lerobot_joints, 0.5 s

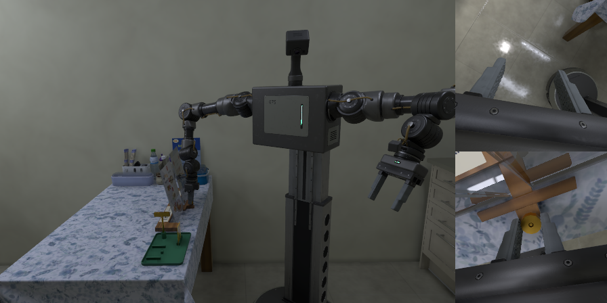R joints 44 85 -117 103 -16 -21 155, 181 -585 42, 5 -7 -100, -85 -52 -1, 27. L joints 30 95 -27 125 -59 4 -87, 423 469 381, 43 -27 -86, -53 -85 0, 70. Torso joints 902. Base. Camera 1266 643 705, -74 -64 -23, -65 76 -3
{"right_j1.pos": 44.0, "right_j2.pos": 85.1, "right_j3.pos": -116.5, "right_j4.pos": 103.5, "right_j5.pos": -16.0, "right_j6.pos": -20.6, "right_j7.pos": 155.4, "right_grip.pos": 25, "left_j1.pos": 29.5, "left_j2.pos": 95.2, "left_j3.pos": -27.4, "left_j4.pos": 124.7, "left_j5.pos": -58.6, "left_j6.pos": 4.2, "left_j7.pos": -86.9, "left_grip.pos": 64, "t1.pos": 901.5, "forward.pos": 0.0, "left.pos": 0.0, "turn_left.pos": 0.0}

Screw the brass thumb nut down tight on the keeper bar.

{"right_j1.pos": 43.5, "right_j2.pos": 85.2, "right_j3.pos": -116.2, "right_j4.pos": 103.5, "right_j5.pos": -15.2, "right_j6.pos": -20.5, "right_j7.pos": 126.6, "right_grip.pos": 38, "left_j1.pos": 29.5, "left_j2.pos": 95.1, "left_j3.pos": -27.3, "left_j4.pos": 124.6, "left_j5.pos": -58.7, "left_j6.pos": 4.2, "left_j7.pos": -86.9, "left_grip.pos": 64, "t1.pos": 901.5, "forward.pos": 0.0, "left.pos": 0.0, "turn_left.pos": 0.0}
